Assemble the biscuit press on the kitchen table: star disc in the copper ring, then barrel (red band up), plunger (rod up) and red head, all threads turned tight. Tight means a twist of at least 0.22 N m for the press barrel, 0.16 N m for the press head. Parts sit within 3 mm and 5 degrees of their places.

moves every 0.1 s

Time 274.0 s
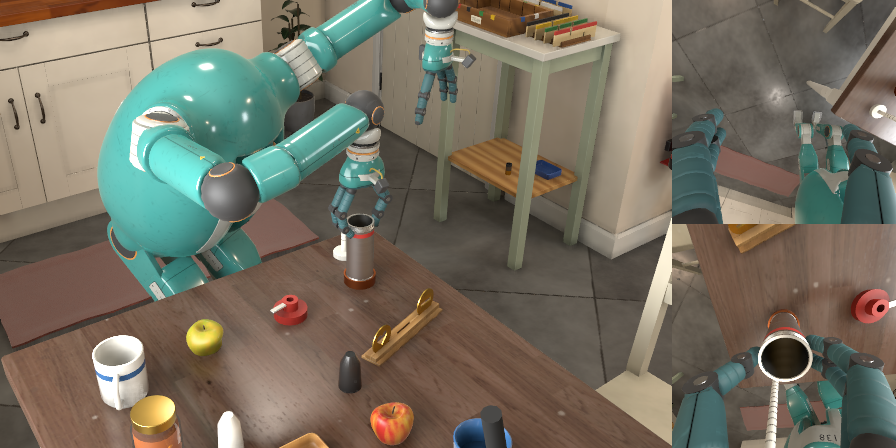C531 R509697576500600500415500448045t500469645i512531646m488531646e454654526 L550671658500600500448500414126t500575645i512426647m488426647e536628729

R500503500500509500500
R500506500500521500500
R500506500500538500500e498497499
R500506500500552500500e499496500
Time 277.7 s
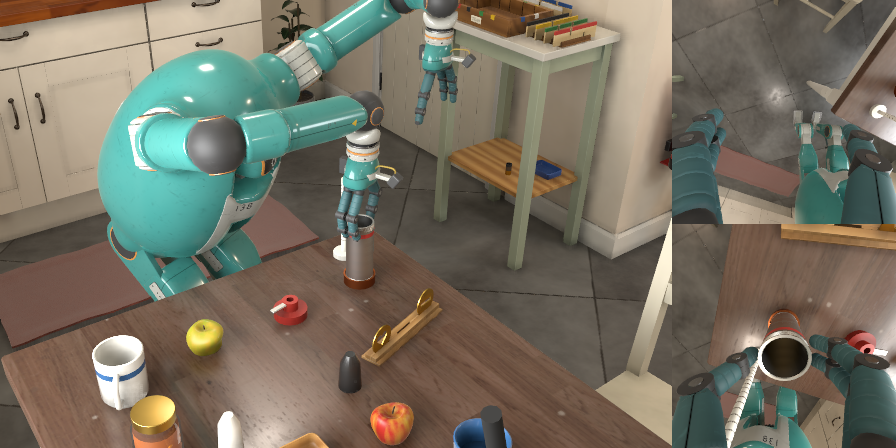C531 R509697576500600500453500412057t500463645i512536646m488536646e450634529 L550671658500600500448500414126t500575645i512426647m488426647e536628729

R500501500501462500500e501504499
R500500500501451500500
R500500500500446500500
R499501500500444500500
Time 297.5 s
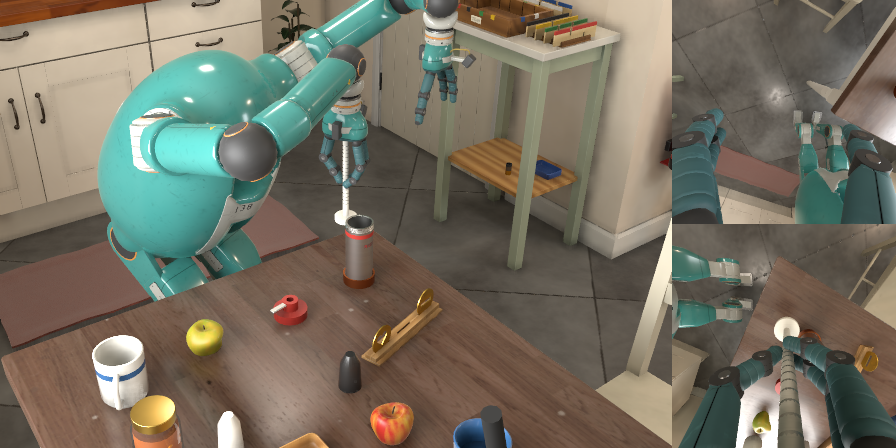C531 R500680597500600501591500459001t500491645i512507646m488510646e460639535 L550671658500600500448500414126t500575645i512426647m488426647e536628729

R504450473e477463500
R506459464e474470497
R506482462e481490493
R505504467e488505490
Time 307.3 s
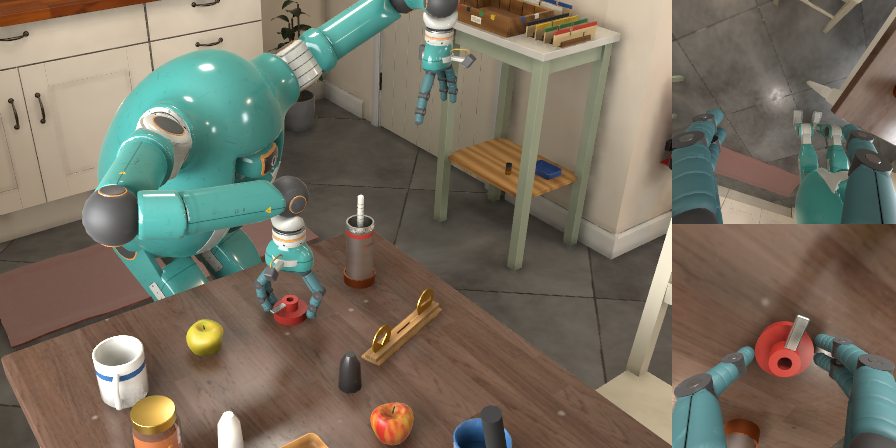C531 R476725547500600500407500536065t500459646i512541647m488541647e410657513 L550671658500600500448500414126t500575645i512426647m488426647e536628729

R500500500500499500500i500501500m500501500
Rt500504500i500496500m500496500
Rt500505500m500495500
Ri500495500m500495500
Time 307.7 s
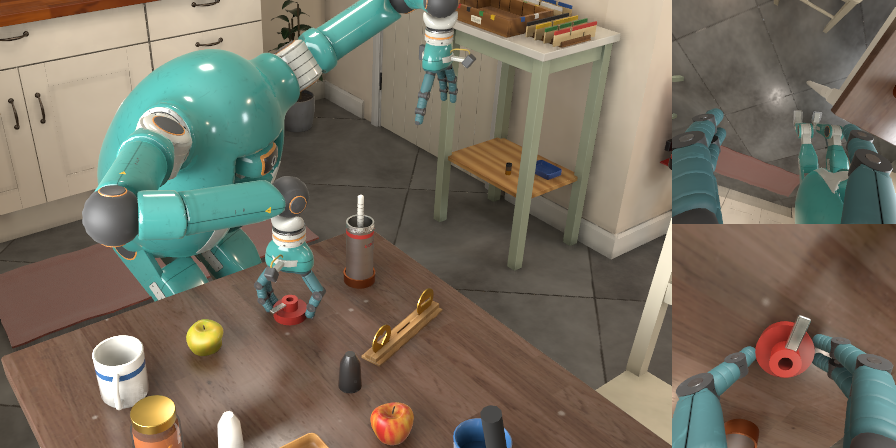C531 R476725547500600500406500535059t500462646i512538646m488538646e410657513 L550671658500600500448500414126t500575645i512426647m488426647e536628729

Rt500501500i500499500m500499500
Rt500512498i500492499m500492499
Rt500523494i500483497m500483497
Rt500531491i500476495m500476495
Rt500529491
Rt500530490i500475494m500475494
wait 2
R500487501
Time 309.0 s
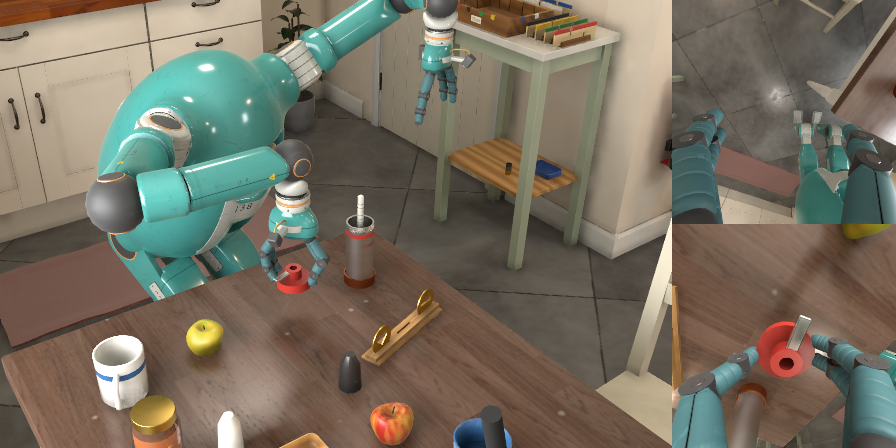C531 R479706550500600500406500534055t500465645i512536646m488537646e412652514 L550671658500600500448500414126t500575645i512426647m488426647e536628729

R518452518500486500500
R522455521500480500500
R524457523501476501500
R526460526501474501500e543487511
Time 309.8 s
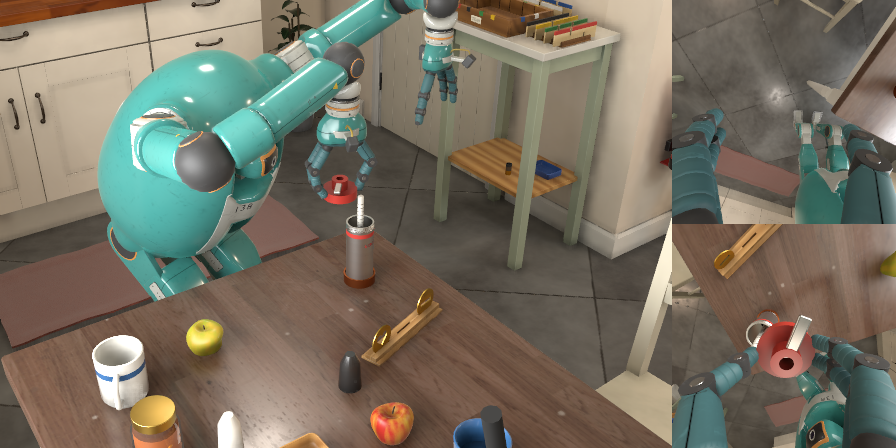C531 R500672573500600500405499468055t500465645i512536646m488537646e445640525 L550671658500600500448500414126t500575645i512426647m488426647e536628729

R518495518500490499500
R510505509501495500500
R503509502
R500507500
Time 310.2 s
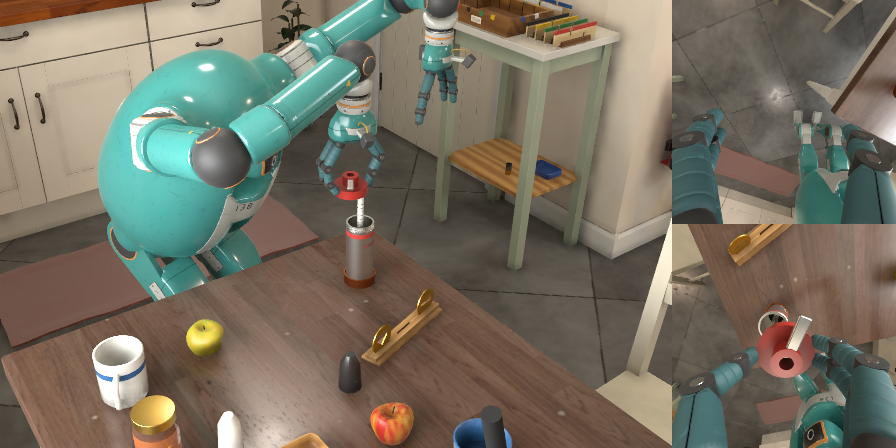C531 R504674577499600500408499461055t500465645i512536646m488537646e451639528 L550671658500600500448500414126t500575645i512426647m488426647e536628729

R499502500500500499500
R500500500
hold
R502500500500499500500
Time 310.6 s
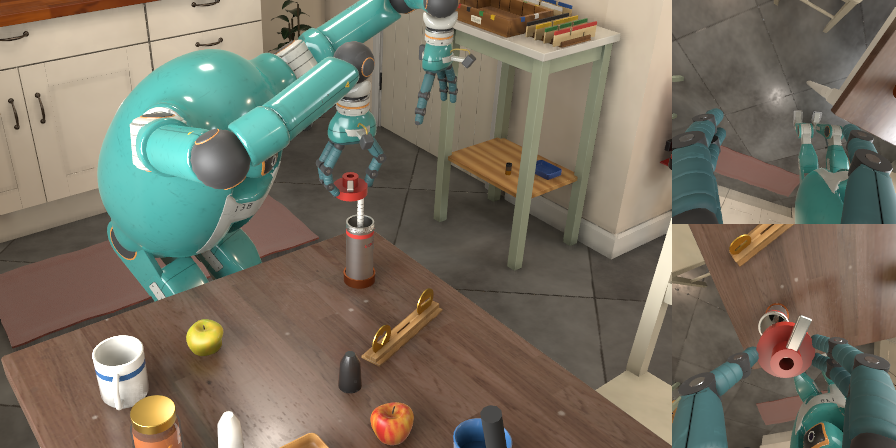C531 R504675577500600500408500461055t500465645i512536646m488537646e451640528 L550671658500600500448500414126t500575645i512426647m488426647e536628729

R509502501500493500500
R516505502500488500500
R513510501500490500500
R506515500
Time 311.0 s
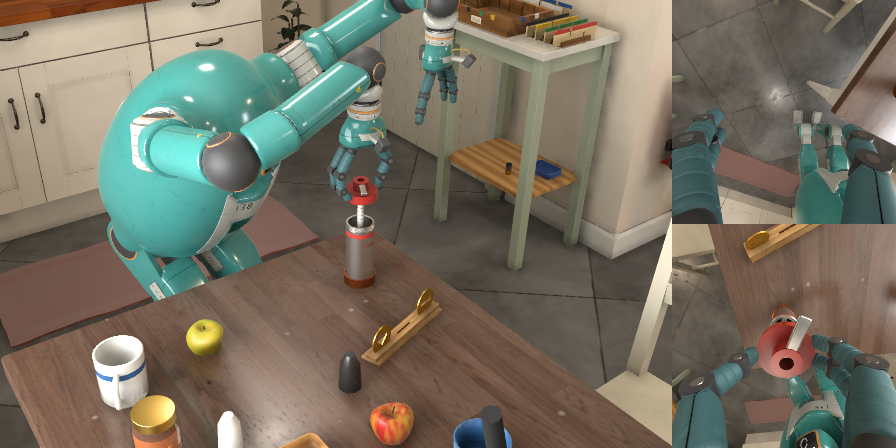C531 R509678577500600500414500449055t500465645i512536646m488537646e455642530 L550671658500600500448500414126t500575645i512426647m488426647e536628729

R501516500500499500500
R499516500
R500520500e497507496
R500523500e498507497
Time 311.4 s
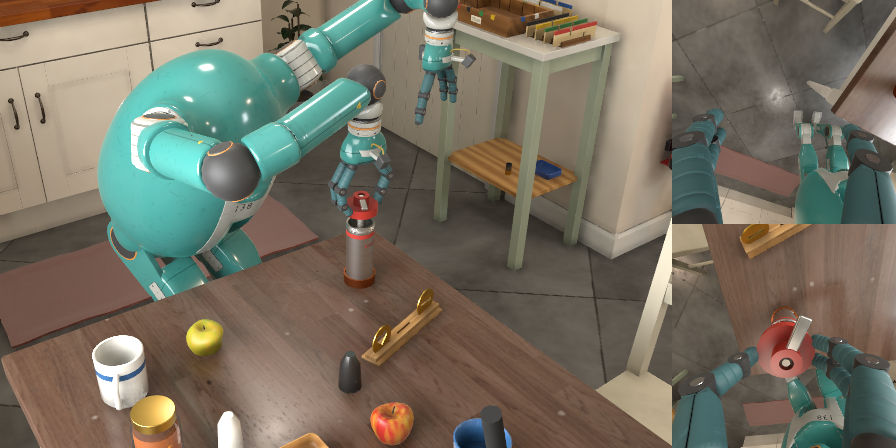C531 R509685577500600500414500449054t500465645i512536646m488537646e455646528 L550671658500600500448500414126t500575645i512426647m488426647e536628729

R499519500
R500513500
R500510500
R500509500
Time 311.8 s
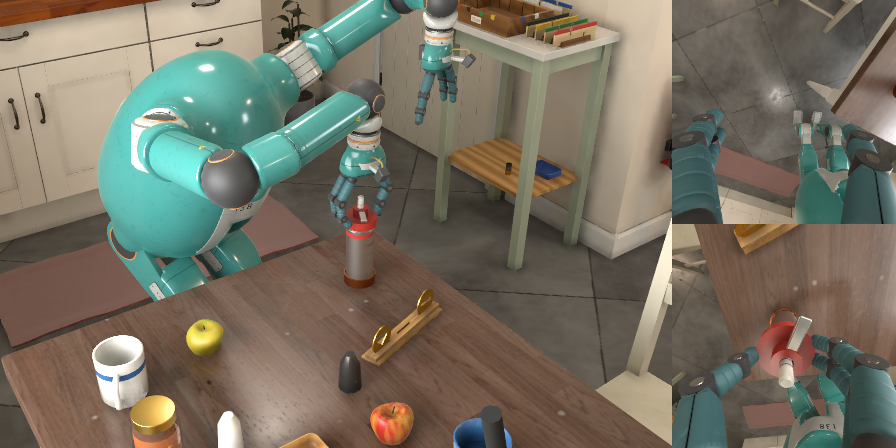C531 R509692577500600500414500449054t500465645i512536646m488537646e454649527 L550671658500600500448500414126t500575645i512426647m488426647e536628729

R500506500
hold
hold
R500504500500510500500
R500505500500522500500
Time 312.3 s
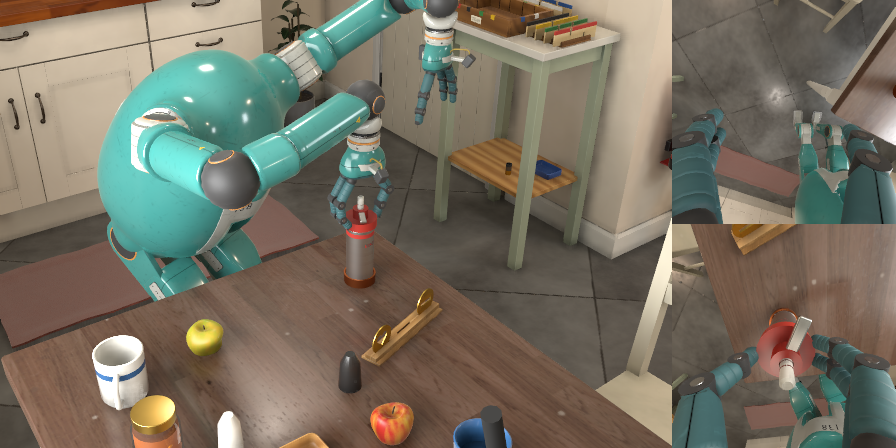C531 R509692577500600500413500451054t500465645i512536646m488537646e454649527 L550671658500600500448500414126t500575645i512426647m488426647e536628729

R500505499500538500500
R500505499500552500500e496494499
R500505499500558500500e498492501
R500505499499559500500e498495500
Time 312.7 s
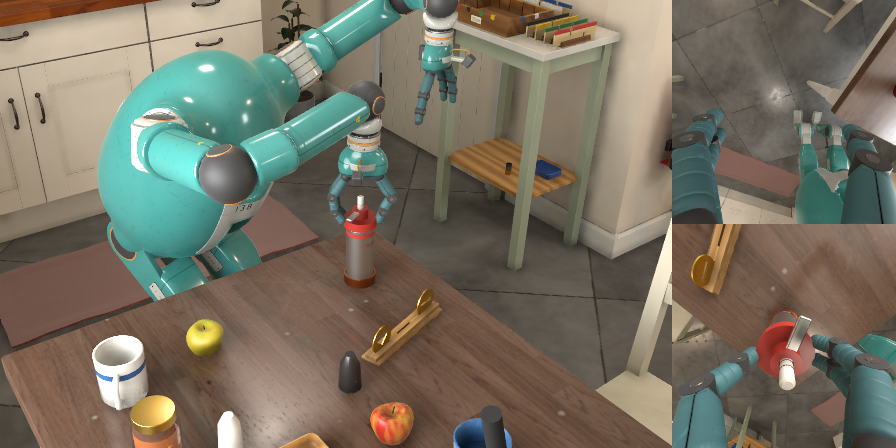C531 R509692577500600500402500522054t500465645i512536646m488536646e454646527 L550671658500600500448500414126t500575645i512426647m488426647e536628729

R500505500499560499500e497496499
R500505500499560499500e497494500
R500505500500560500500e497494500
R500505500500560500500e497494500
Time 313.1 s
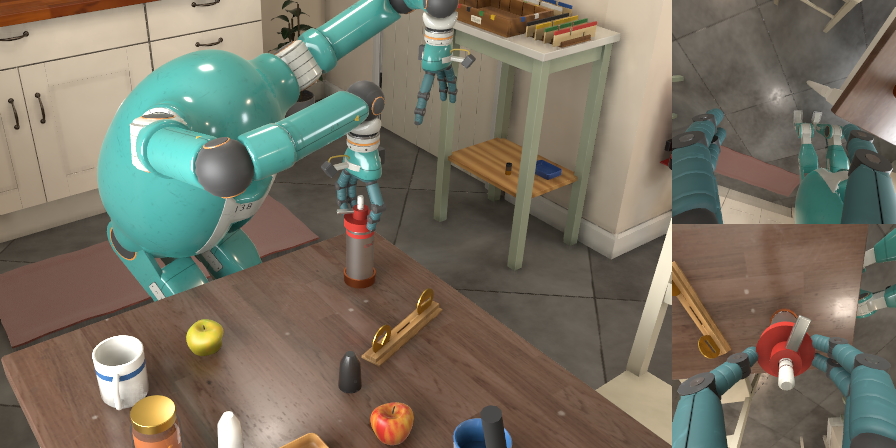C531 R509692577500600500446500584055t500465645i512536646m488536646e452643528 L550671658500600500448500414126t500575645i512426647m488426647e536628729

R500505500499560500500e498493501
R499505500499560500500e499493502
R500505500499560500500e498494501
R500505500499560500500e498494501
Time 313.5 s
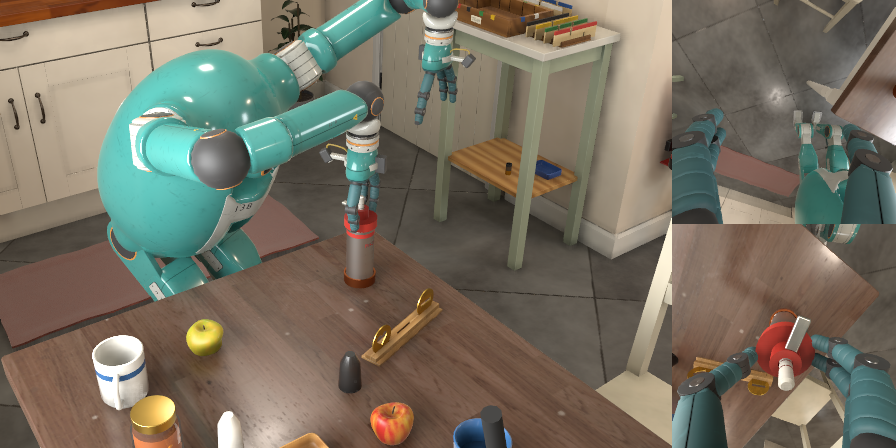C531 R508693577500600501543499590055t500464645i512536646m488536646e451640528 L550671658500600500448500414126t500575645i512426647m488426647e536628729

R500505500499559500500e499493502
R499505500499560501500e499493502
R500505500499560501500e500493503
R500505500499559501500e500493503
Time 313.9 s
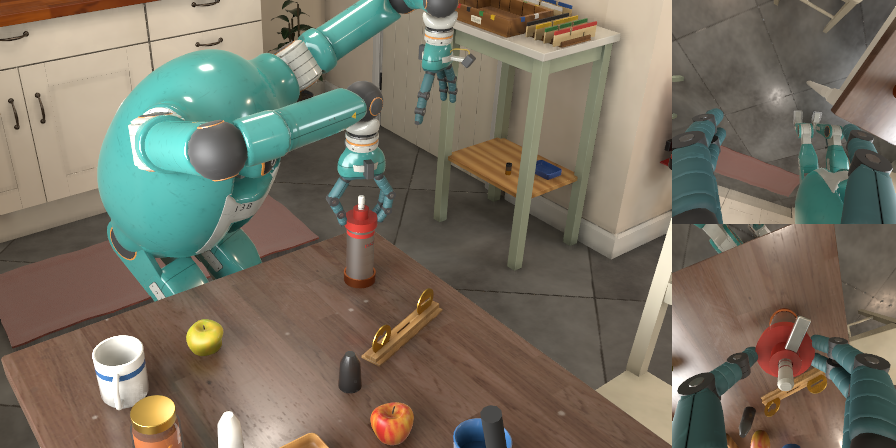C531 R508693577501600501594499534055t500464645i512536646m488536646e450636529 L550671658500600500448500414126t500575645i512426647m488426647e536628729

R500505500499560501500e499491503
R500505500499560501500
R500505500499560501500
R500505501499560501500e500492504
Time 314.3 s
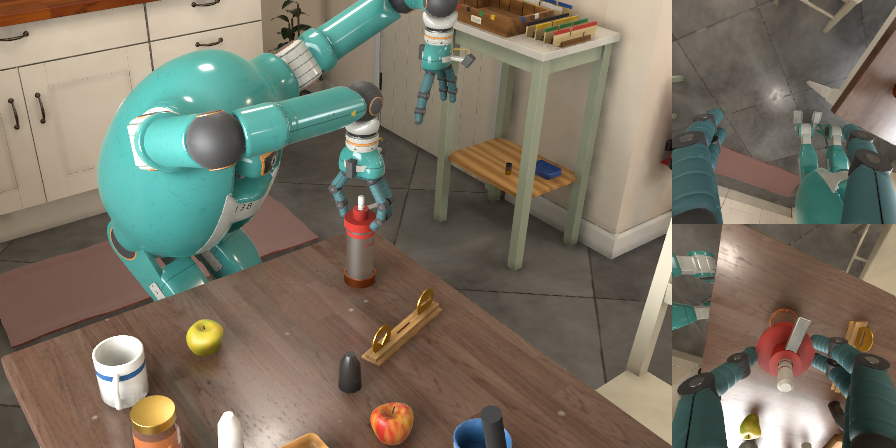C531 R508693577501600500579499439055t500464645i512536646m488536646e450632530 L550671658500600500448500414126t500575645i512426647m488426647e536628729

R500505501500560501500e500490505
R501505500500560500500e499491504
R501505500500560501500e500492504
R501505500500558501500e501492505
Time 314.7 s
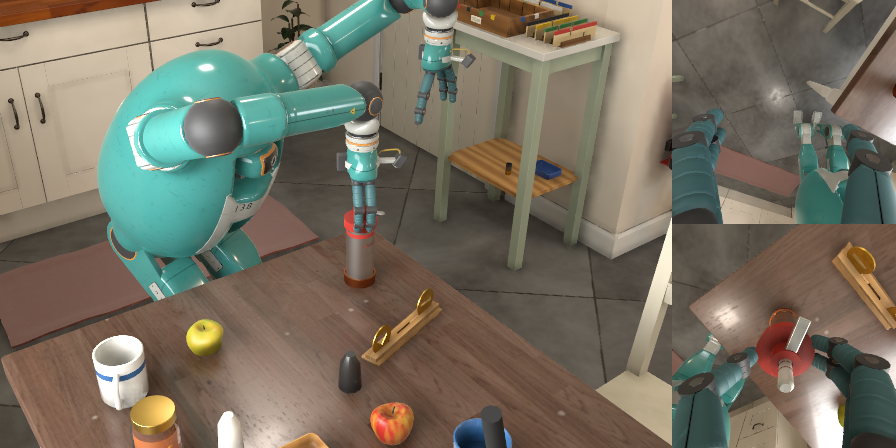C531 R509693577501600500501500400055t500464645i512536646m488536646e449628532 L550671658500600500448500414126t500575645i512426647m488426647e536628729

R501502500500549501500
R500500500500538500500t500523495i500482497m500481497
R500500500500522500500t500508499i500494499m500494499
Rt500499500i500501500m500501500
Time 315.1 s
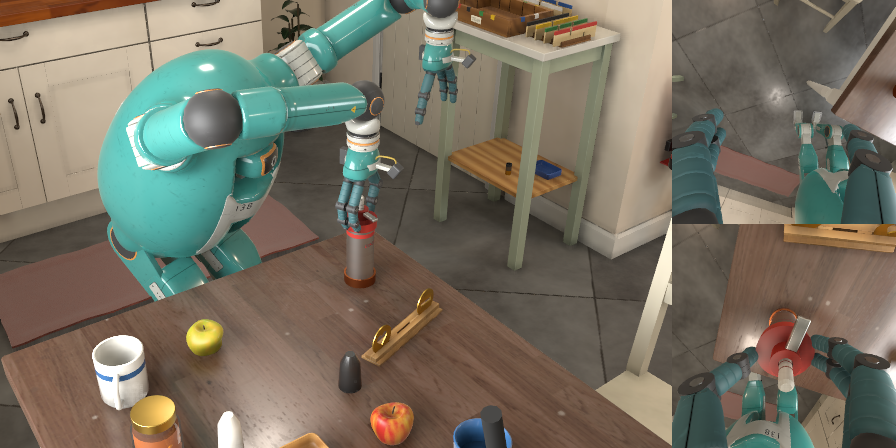C531 R509693577500600500448500415055t500464645i512536646m488536646e449625533 L550671658500600500448500414126t500575645i512426647m488426647e536628729

Rt500498500i500502500m500502500
Rt500498500i500503500m500503500
Ri500502500m500502500
R500497500500499500500t500496500i500504500m500504500
R500484500500491500500t500493500i500505500m500505500
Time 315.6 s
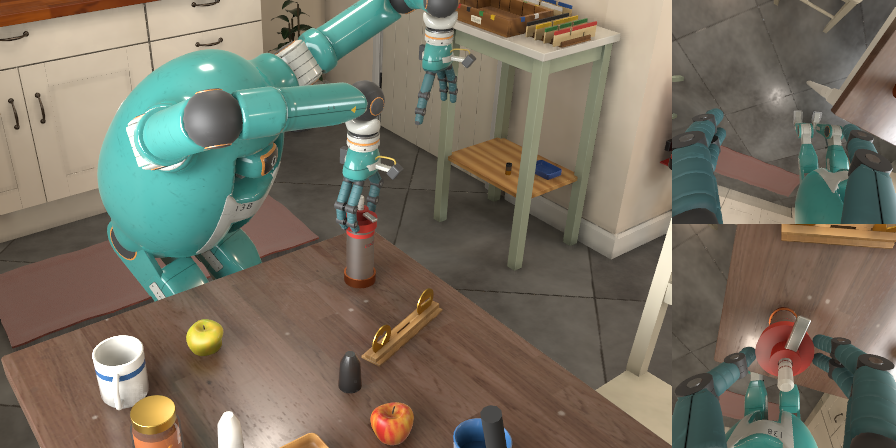C531 R509692577500600500447500415062t500460645i512539646m488540646e449625533 L550671658500600500448500414126t500575645i512426647m488426647e536628729

R500472499500479500500t500494500
R500477499501462500500m500503500e498497501
R500488499501448500500
R500496500501443500500
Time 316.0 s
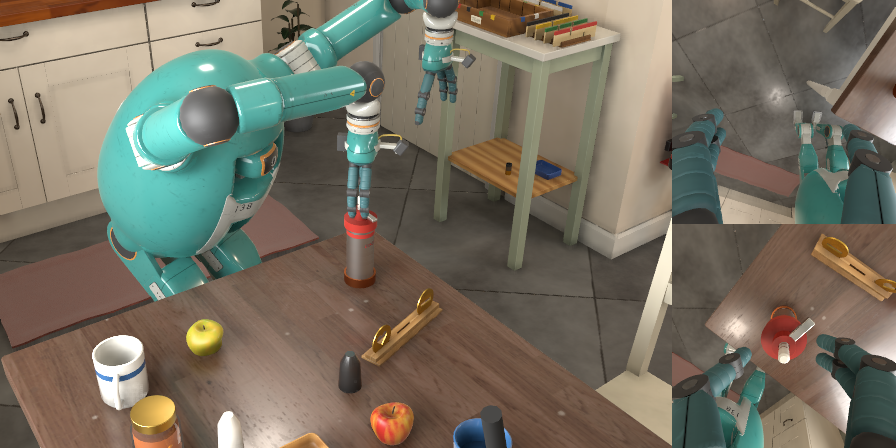C531 R508683577500600500498500400072t500455645i512543646m488544646e447624533 L550671658500600500448500414126t500575645i512426647m488426647e536628729

R501499500500442500500
R500500500500441500500e504509497
R500501500501440501500
R500501500501441501500e503509497
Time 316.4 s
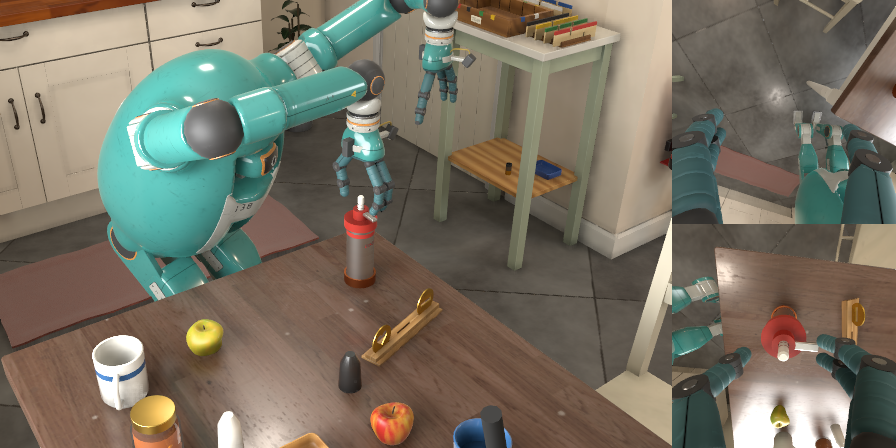C531 R509683577500600500577500436072t500455645i512543646m488544646e449629531 L550671658500600500448500414126t500575645i512426647m488426647e536628729

R500501500501441500500
R500500500501441500500
R500500500500441500500e503508498
R500500500501441500500
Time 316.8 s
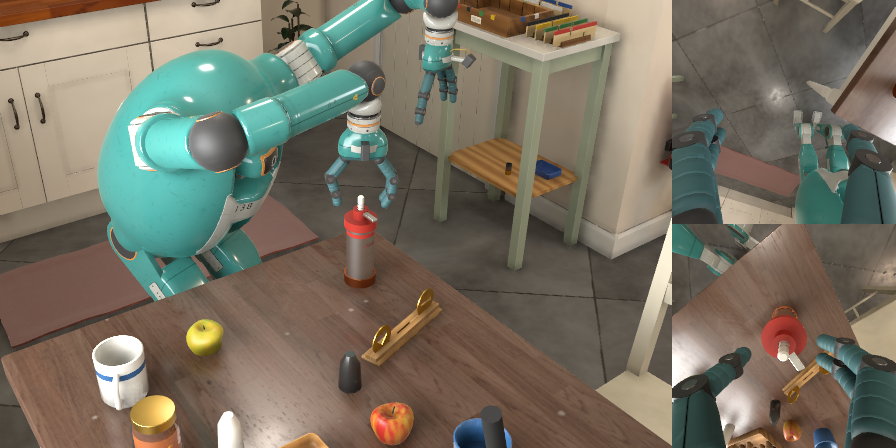C531 R509683577500600500598500519072t500455645i512543646m488544646e451633530 L550671658500600500448500414126t500575645i512426647m488426647e536628729

R500500500501441500500
R500500500500441500500e505510499
R500500500500441500500
R500500500501441501500e503507499
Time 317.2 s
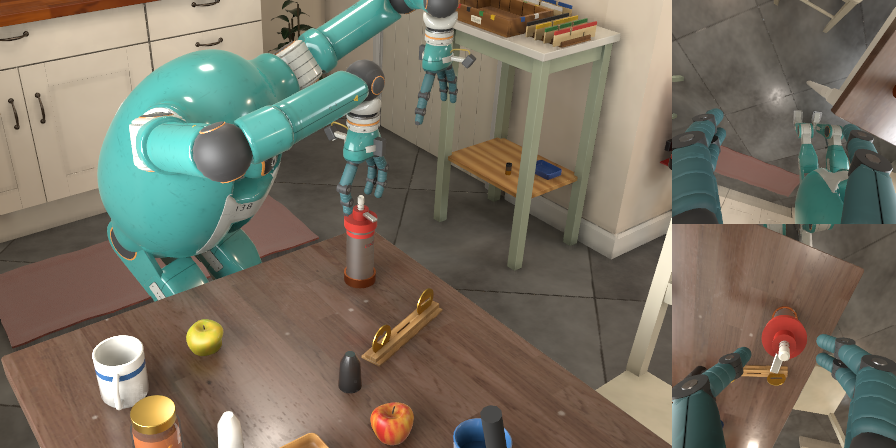C531 R509683577500600500546500589072t500455645i512543646m488544646e452638529 L550671658500600500448500414126t500575645i512426647m488426647e536628729

R500500500501441501500
R500500500501441500500
R500501500500441500500e504508500
R500500500500441500500
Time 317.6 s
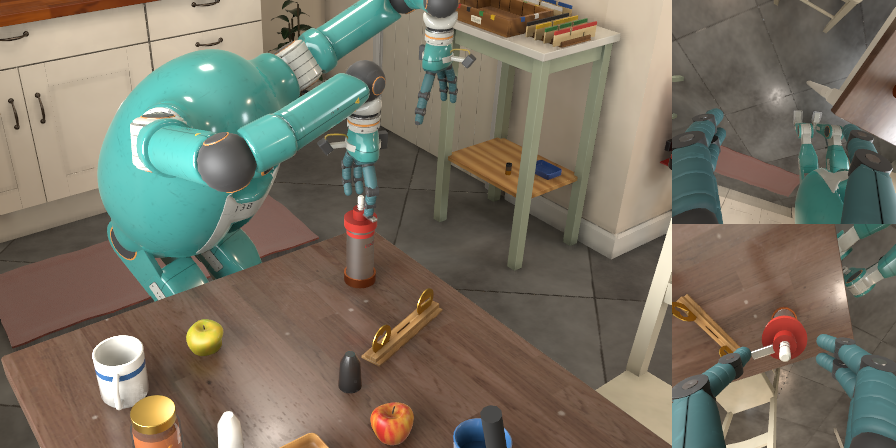C531 R508683577500600500460500591072t500455645i512543646m488544646e453642529 L550671658500600500448500414126t500575645i512426647m488426647e536628729

R500500500501441500500
R500500500501441500500e502504500
R501502500501441500500t500501500i500499500m500499500e499495501
R500508500500441500500t500505500i500496500m500497500
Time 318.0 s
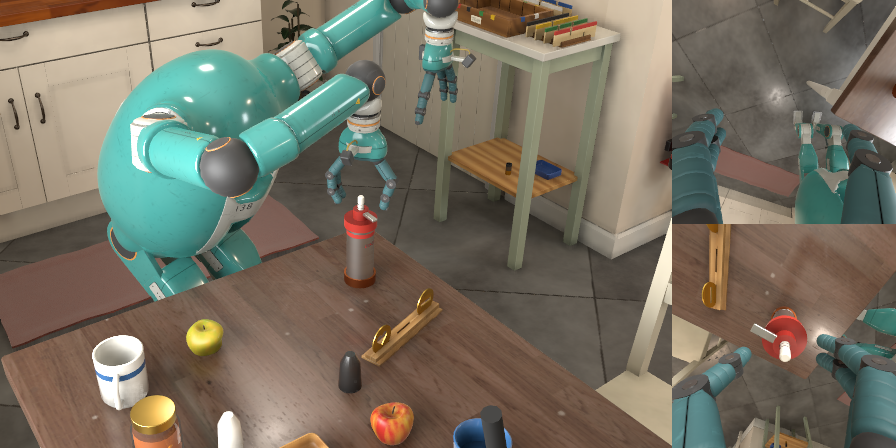C531 R509683577500600500403500526072t500455645i512543646m488544646e454643529 L550671658500600500448500414126t500575645i512426647m488426647e536628729

R499516500500443500500t500501500i500499500m500499500e502512498
R500522500501454500500t500501500m500499500e501514497
R500523500501468500500t500504500i500496500m500496500e501515497
R500515500500483500500t500505500i500495500m500495500
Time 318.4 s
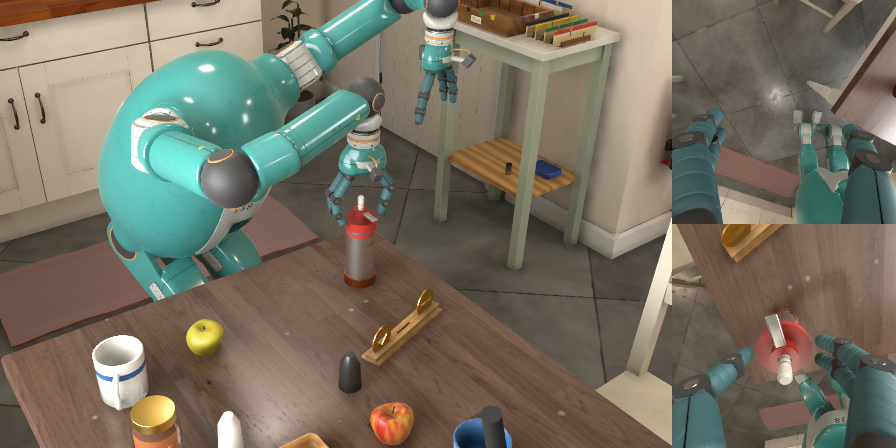C531 R509691577500600500407500463068t500457645i512542646m488543646e454649527 L550671658500600500448500414126t500575645i512426647m488426647e536628729

R500505500500494500500t500505500m500495500
Rt500505500i500495500m500495500
Rt500500501i500495500m500495500
Rt500501500i500500501m500499500
Rt500512498i500492499m500492499
Rt500525494i500484497m500484497
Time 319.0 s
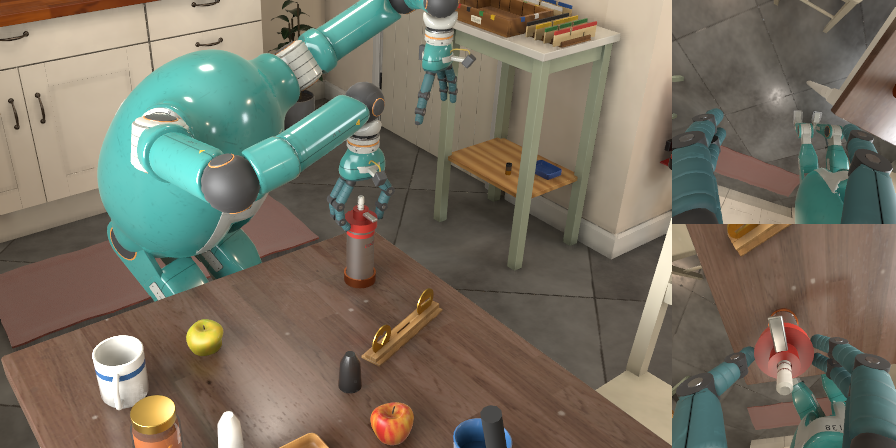C531 R509693577500600500412500453060t500461646i512537646m488537647e454650527 L550671658500600500448500414126t500575645i512426647m488426647e536628729

Rt500531491i500477495m500477495
hold
Rt500530491i500476495m500475495
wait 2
R500503500500510500500
R499506500500522500500
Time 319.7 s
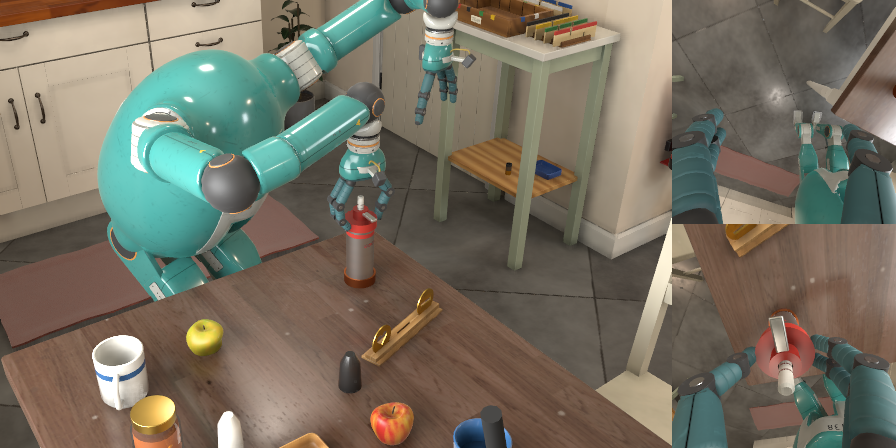C531 R509693577500600500409500459055t500464645i512536646m488536646e454650527 L550671658500600500448500414126t500575645i512426647m488426647e536628729

R499507500499537500500
R499506500499551500500e498495500
R499506500500558500500e496493499
R499506500500559500500e497496499
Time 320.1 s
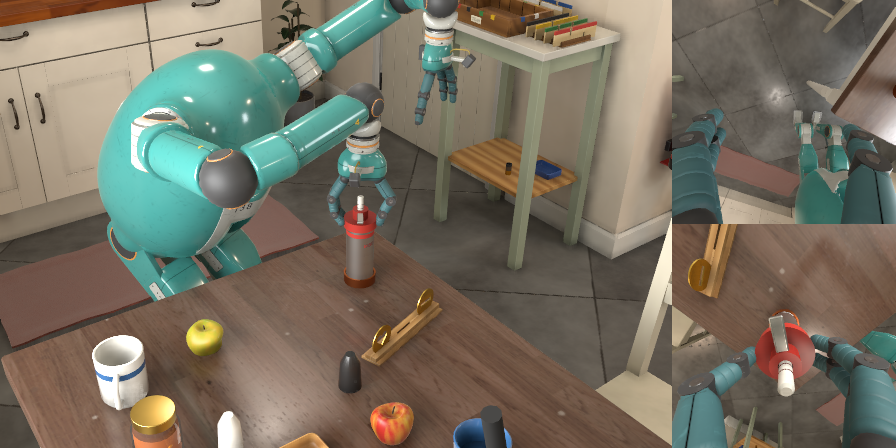C531 R509694577500600500401500516055t500464645i512536646m488536646e454648527 L550671658500600500448500414126t500575645i512426647m488426647e536628729

R499506500499559500500e498495500
R499506500499559500500e498496500
R499506501500559500500e498496500
R499506501499559500500e498495500
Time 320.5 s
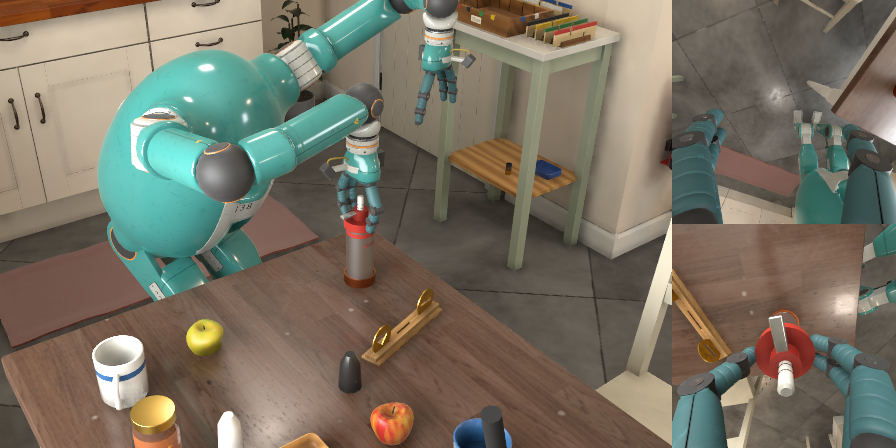C531 R508694577500600500460500592055t500464645i512536646m488536646e453645527 L550671658500600500448500414126t500575645i512426647m488426647e536628729

R499506500499559500500e498493501
R500506500499559500500e499495501
R500506501499559500500e500494502
R500507501499559500500e499492502
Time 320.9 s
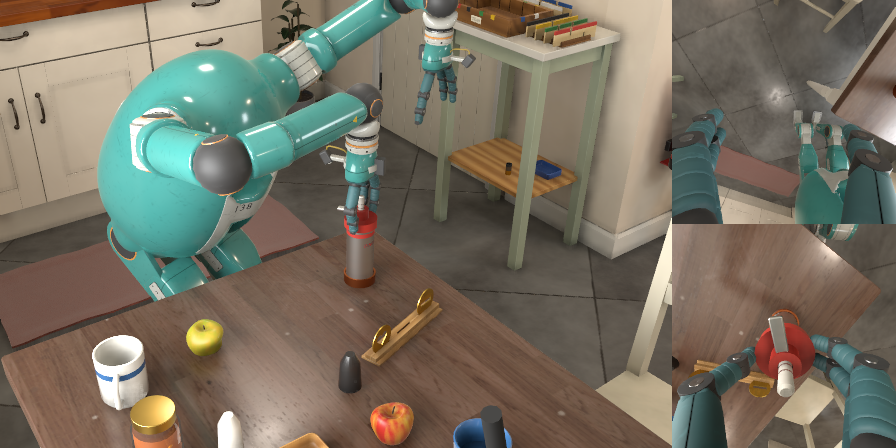C531 R508694577501600500546500589055t500464645i512535646m488536646e452642528 L550671658500600500448500414126t500575645i512426647m488426647e536628729

R499507500499559501500
R500506500500560501500
R500506500499560501500
R500507500499559501500e500492503
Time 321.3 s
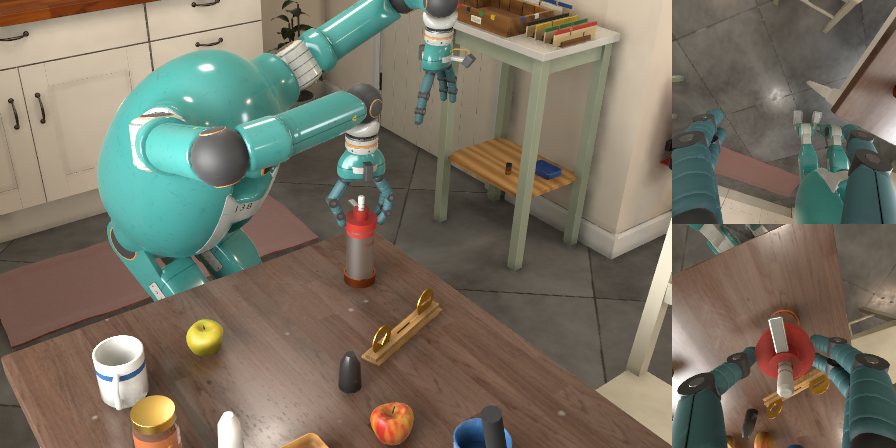C531 R508694577501600500595499531055t500464645i512535646m488536646e451639528 L550671658500600500448500414126t500575645i512426647m488426647e536628729

R500507500499559501500e498491502
R500506500500559501500e500493503
R500506500500559501500e500493503
R500506500500559501500e500493503
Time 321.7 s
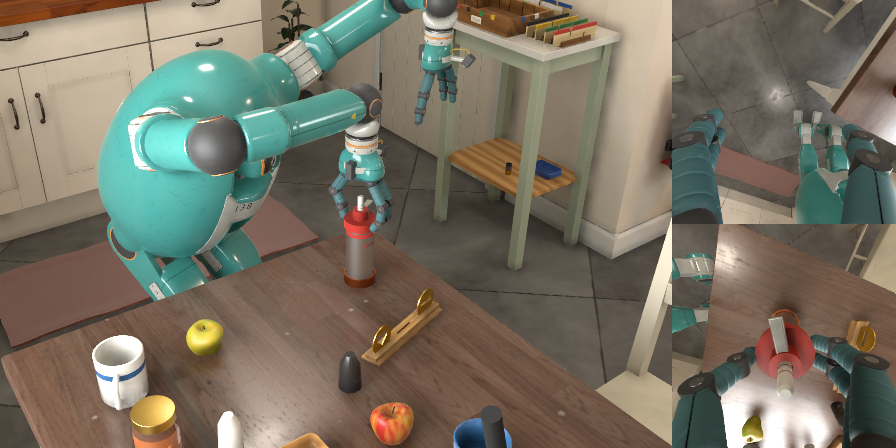C531 R508694577501600500578499437055t500464645i512535646m488536646e450634530 L550671658500600500448500414126t500575645i512426647m488426647e536628729

R501506500500559501500e501495503
R500506499500560501500e500494503
R500506499500560501500e500492504
R500506499500558501500e499492503
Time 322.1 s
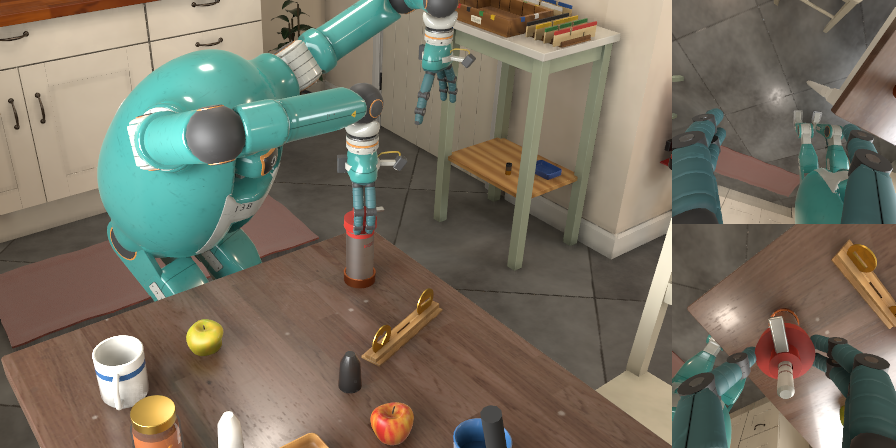C531 R509694577501600499500499400055t500464645i512535646m488536646e450630531 L550671658500600500448500414126t500575645i512426647m488426647e536628729

R500503500500549501500
R500499500500537500500t500523494i500482496m500482496
R500499500500521500500t500508499i500494499m500494499
Rt500499500i500501500m500501500
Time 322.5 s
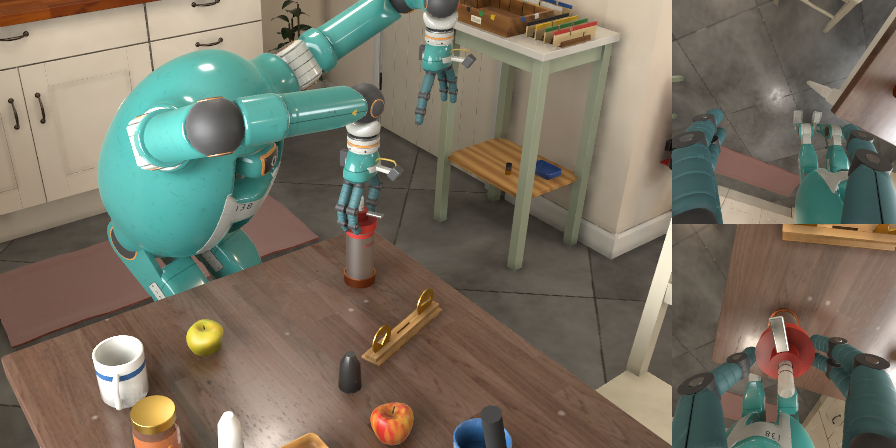C531 R509694577500600499447499415056t500463645i512536646m488537646e449628532 L550671658500600500448500414126t500575645i512426647m488426647e536628729

Rt500498500i500502500m500502500
Rt500497500i500502500m500502500
hold
R500497500500499500500t500496500i500504500m500504500
R500483500501491500500t500494500i500506500m500506500
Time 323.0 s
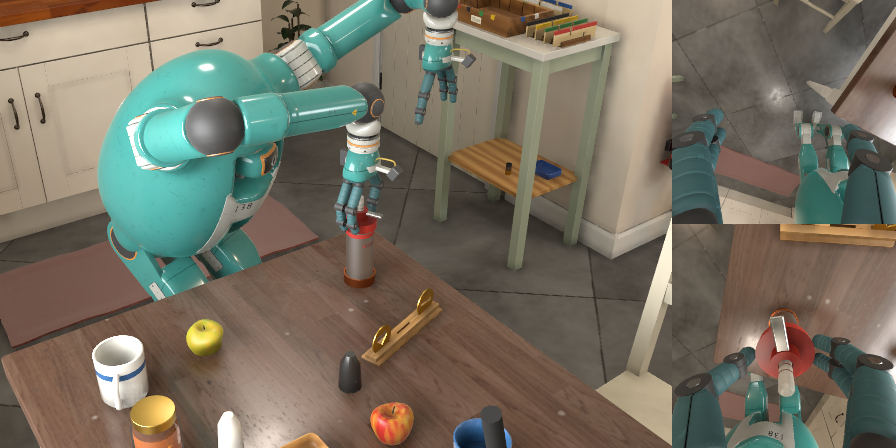C531 R509693577500600500447499415063t500459645i512539646m488540646e449628532 L550671658500600500448500414126t500575645i512426647m488426647e536628729

R500471500501479500500m500505500
R499476500500462500500e497496501
R499488500500449500500m500501500e500502499
R500495500501443500500e502508497
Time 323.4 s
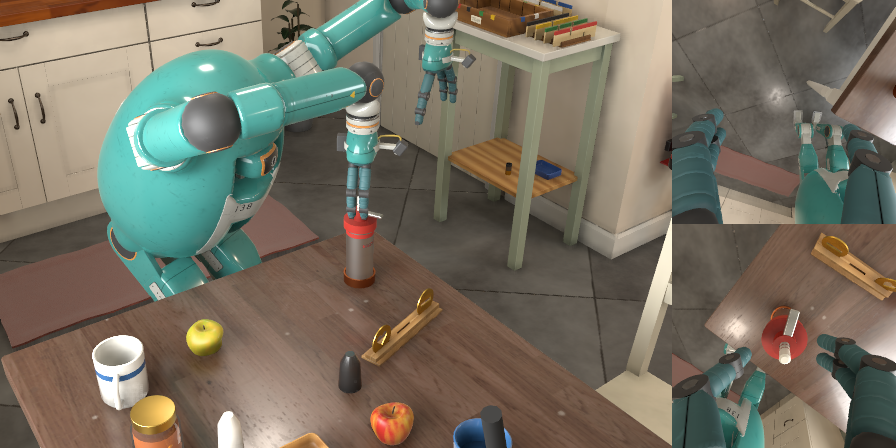C531 R508684577500600500497500400073t500455645i512544646m488544646e448627532 L550671658500600500448500414126t500575645i512426647m488426647e536628729

R501499499501441501500e503510496
R500501499500441501500
R500500500501441500500
R500501500501441500500e502509497
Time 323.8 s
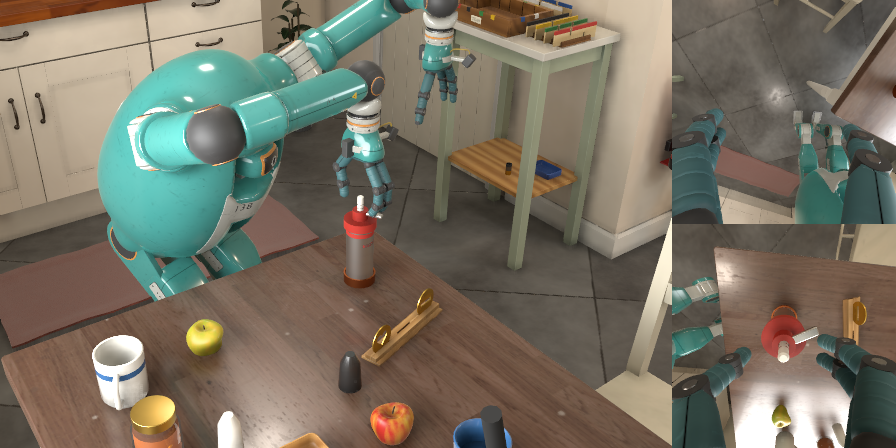C531 R508683577500600500568500427073t500455645i512544646m488544647e450632531 L550671658500600500448500414126t500575645i512426647m488426647e536628729

R500500500501441500500
R500500501501441500500
R500501500501441500500e504510498
R500500499500441500500
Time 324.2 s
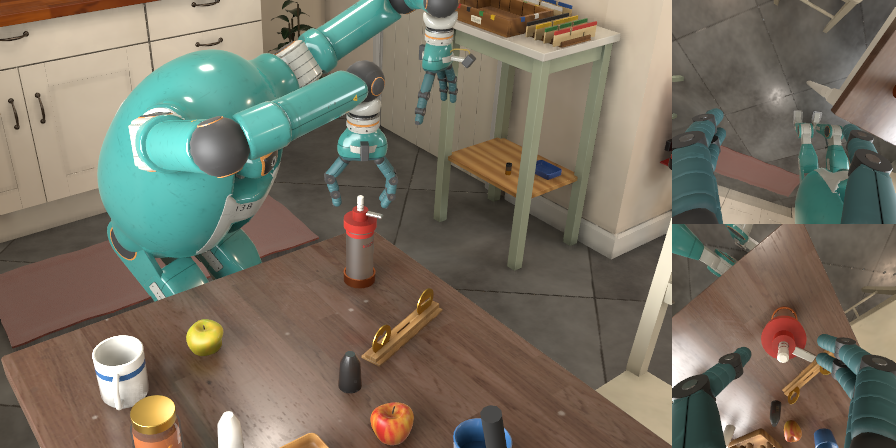C531 R508683577500600500600500508073t500455645i512544646m488544647e451636529 L550671658500600500448500414126t500575645i512426647m488426647e536628729

R500500500500441500500
R500501500500441501500e503507499
R500500500501442500500
R500499500501442500500
